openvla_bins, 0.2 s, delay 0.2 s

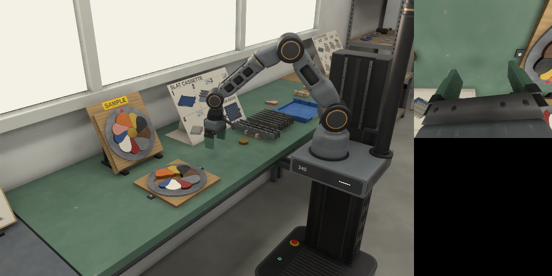R 35 11 1522, 1 90 43, -50 38 -78, 91. Base. Camera 755, -2 -90 -43

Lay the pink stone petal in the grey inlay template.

128 128 128 128 128 128 247 82 128 128
